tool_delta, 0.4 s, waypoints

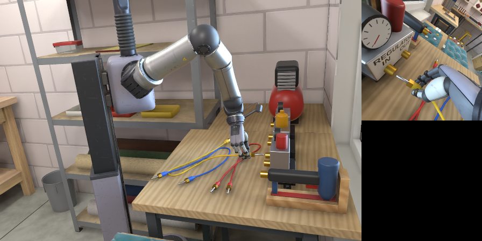R 194 496 1002, 35 93 10, -39 24 -89, 10, tips 12 26 105, 19 48 106, 5 49 105, -8 37 47. Base. Camera 558, -3 33 95, 100 10 0

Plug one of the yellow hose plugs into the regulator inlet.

R496500499500500500490t503515495i498489496m500494497r500500500
